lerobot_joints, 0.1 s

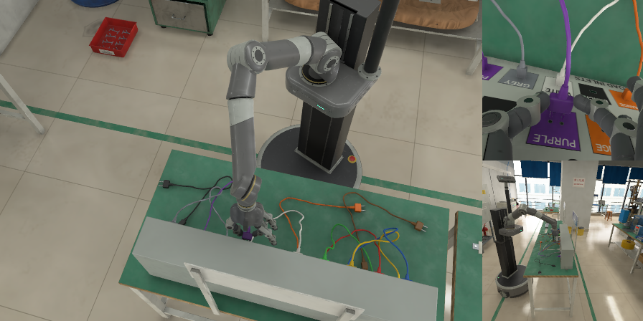R joints 19 55 50 86 -63 59 -98, 705 168 985, 14 10 -99, -58 82 0, 30, tips 0 -29 176, 30 93 177, 0 25 178, -30 92 177. Torso joints 842. Base. Camera 1091 554 2471, -35 -35 -87, -64 77 -5
{"j1.pos": 18.6, "j2.pos": 55.1, "j3.pos": 49.6, "j4.pos": 86.3, "j5.pos": -63.3, "j6.pos": 59.2, "j7.pos": -98.0, "grip.pos": 20, "thumb_x.pos": 0.0, "thumb_y.pos": -29.1, "thumb_z.pos": 175.6, "index_x.pos": 30.3, "index_y.pos": 93.0, "index_z.pos": 177.3, "middle_x.pos": 0.0, "middle_y.pos": 24.6, "middle_z.pos": 177.7, "ring_x.pos": -30.3, "ring_y.pos": 92.4, "ring_z.pos": 177.1, "t1.pos": 842.1, "forward.pos": 0.0, "left.pos": 0.0, "turn_left.pos": 0.0}

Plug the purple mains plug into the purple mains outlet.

{"j1.pos": 17.4, "j2.pos": 56.0, "j3.pos": 49.2, "j4.pos": 84.1, "j5.pos": -63.4, "j6.pos": 60.0, "j7.pos": -98.7, "grip.pos": 10, "thumb_x.pos": 0.0, "thumb_y.pos": -11.4, "thumb_z.pos": 170.1, "index_x.pos": 30.3, "index_y.pos": 93.3, "index_z.pos": 177.2, "middle_x.pos": 0.0, "middle_y.pos": -2.5, "middle_z.pos": 167.4, "ring_x.pos": -30.3, "ring_y.pos": 93.3, "ring_z.pos": 176.5, "t1.pos": 842.1, "forward.pos": 0.0, "left.pos": 0.0, "turn_left.pos": 0.0}
